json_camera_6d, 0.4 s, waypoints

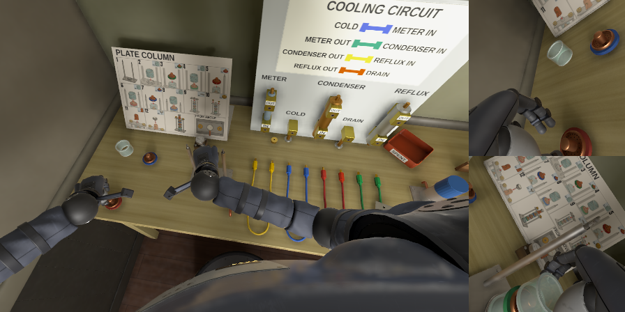R -89 29 732, 14 24 96, -33 -90 28, 49, tips 15 14 125, 24 77 126, 6 78 125, -10 43 56, -22 42 51. L -431 133 716, -21 51 83, 38 83 -41, 29, tips 15 -25 125, 24 -69 125, 6 -69 125, -10 -40 66, -21 -39 59. Base. Head -15 60. Camera 754, 0 -51 -86
{"right": {"position": [-0.089, 0.029, 0.732], "rotation": [-0.933, 0.356, 0.048, -0.330, -0.903, 0.276], "gripper": 0.049, "thumb": [0.015, 0.014, 0.125], "index": [0.024, 0.077, 0.126], "middle": [0.006, 0.078, 0.125], "ring": [-0.010, 0.043, 0.056], "little": [-0.022, 0.042, 0.051]}, "left": {"position": [-0.431, 0.133, 0.716], "rotation": [0.898, -0.233, 0.372, 0.384, 0.830, -0.406], "gripper": 0.029, "thumb": [0.015, -0.025, 0.125], "index": [0.024, -0.069, 0.125], "middle": [0.006, -0.069, 0.125], "ring": [-0.010, -0.040, 0.066], "little": [-0.021, -0.039, 0.059]}, "base": [0.000, 0.000, 0.000], "head": [-0.268, 1.040]}

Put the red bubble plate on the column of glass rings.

{"right": {"position": [-0.090, 0.035, 0.741], "rotation": [-0.939, 0.343, 0.019, -0.324, -0.902, 0.286], "gripper": 0.034, "thumb": [0.016, 0.032, 0.121], "index": [0.023, 0.068, 0.124], "middle": [0.006, 0.070, 0.123], "ring": [-0.010, 0.043, 0.055], "little": [-0.021, 0.042, 0.051]}, "left": {"position": [-0.431, 0.144, 0.735], "rotation": [0.898, -0.234, 0.372, 0.384, 0.830, -0.405], "gripper": 0.024, "thumb": [0.015, -0.029, 0.124], "index": [0.024, -0.068, 0.126], "middle": [0.006, -0.068, 0.125], "ring": [-0.010, -0.040, 0.066], "little": [-0.021, -0.039, 0.059]}, "base": [0.000, 0.000, 0.000], "head": [-0.270, 1.038]}
